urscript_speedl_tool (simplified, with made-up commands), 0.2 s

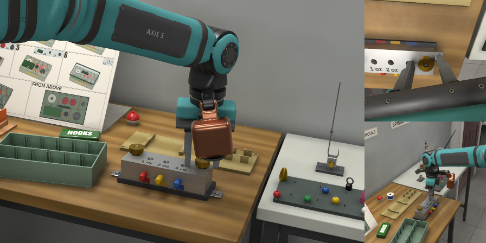R 70 513 1039, 0 100 0, 100 0 -3, 45. Camera 581, 2 39 92, 100 -6 0

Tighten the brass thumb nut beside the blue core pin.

speedl(in_tool([0.000, 0.002, -0.012, 0.00, 0.00, 0.00]), a=5)
rq_move(151)
